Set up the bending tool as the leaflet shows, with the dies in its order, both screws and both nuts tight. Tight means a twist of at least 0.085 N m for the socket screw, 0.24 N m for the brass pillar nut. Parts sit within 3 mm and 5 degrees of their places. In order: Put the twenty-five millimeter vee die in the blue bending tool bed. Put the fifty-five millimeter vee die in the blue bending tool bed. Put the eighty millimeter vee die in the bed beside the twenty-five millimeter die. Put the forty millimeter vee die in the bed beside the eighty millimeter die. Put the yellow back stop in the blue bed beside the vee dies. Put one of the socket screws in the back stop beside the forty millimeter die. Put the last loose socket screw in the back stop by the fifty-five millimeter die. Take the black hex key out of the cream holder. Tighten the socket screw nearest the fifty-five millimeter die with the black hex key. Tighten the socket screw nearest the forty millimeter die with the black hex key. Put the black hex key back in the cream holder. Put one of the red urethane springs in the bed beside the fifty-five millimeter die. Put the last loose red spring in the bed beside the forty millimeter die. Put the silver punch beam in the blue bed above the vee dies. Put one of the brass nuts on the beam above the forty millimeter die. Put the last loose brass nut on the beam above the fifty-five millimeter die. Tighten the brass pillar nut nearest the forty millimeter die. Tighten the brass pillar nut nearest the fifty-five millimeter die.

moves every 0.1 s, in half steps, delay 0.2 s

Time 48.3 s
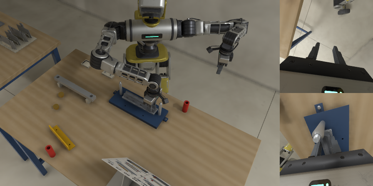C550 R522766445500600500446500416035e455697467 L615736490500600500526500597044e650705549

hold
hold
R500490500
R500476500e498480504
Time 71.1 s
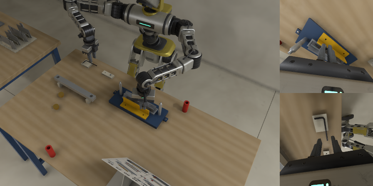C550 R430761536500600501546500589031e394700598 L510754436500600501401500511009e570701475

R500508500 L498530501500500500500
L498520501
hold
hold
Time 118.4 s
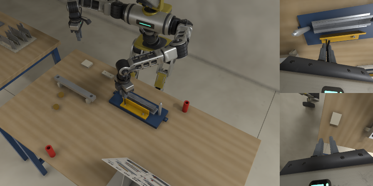C550 R411736555500600500490500400020e398706621 L485751452500600500560500420004e552689479

L500502500500614500500
L500502500500614500500
L500502500502616499500e499508498
L500502500502616499500
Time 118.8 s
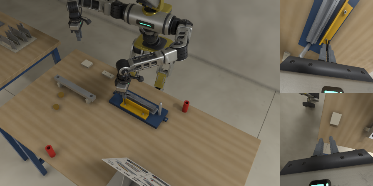C550 R411736555500600500490500400020e398706621 L485751452500600499476499403004e552692478

L498502501500614500500
L500502500501614502500e503508498
L500502500503616501500
L498502501500616500500
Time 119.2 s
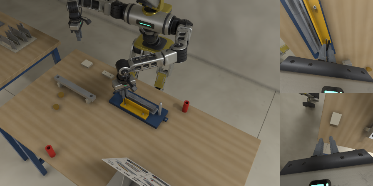C550 R411736555500600500490500400020e398706621 L485751452500600499406500467004e552694478

L498502501500616500500e499506498
L500502500502616499500
L500502500500606500500
L500502500500566500500
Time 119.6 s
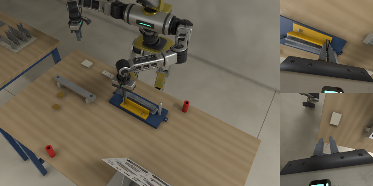C550 R411736555500600500490500400020e398706621 L485751452500600500410500543004e552696478

hold
hold
hold
L500492500500494500500
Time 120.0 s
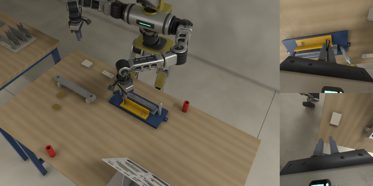C550 R411736555500600500490500400020e398706621 L485751452500600500442500582004e552697477

L500486500500480500500e499486503
L500486500500448500500e501484504
L500494500500416500500e499490503
L500500500500396500500
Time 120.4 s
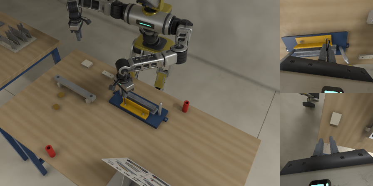C550 R411736555500600500490500400020e398706621 L485749452500600500433500574004e552696478

L500500500500386500500e502490503
L500500500500384500500
L500498500500384500500
L501500502500384500500e501492502
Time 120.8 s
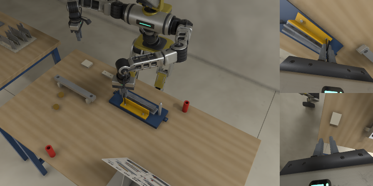C550 R411736555500600500490500400020e398706621 L485749452500600500400500503004e552694478

L501502502500384500500
L500500500500384500500e498486504
L500500500500382500500
L500498500500382500500
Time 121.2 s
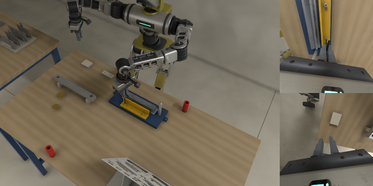C550 R411736555500600500490500400020e398706621 L485749452500600500435500424004e552692478

L500500500500384500500e501490504
L500500500500384500500
L500500500500384500500e498488504
L500502500500384500500
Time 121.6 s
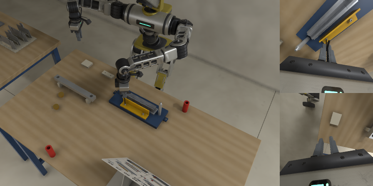C550 R411736555500600500490500400020e398706621 L485749452500600500518500402004e552690479

L498500501500382500500e496488505
L500500500500382500500
L500500500500384500500e497484507
L500500500500384500500
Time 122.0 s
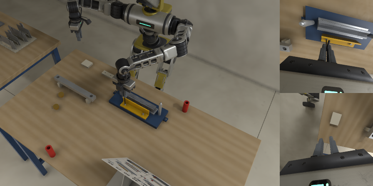C550 R411736555500600500490500400020e398706621 L485749452500600500588500453004e551688480

L500500500500384500500
L499500498498384501500e494486506
L499500498498384501500
L500500500500390500500e494484509
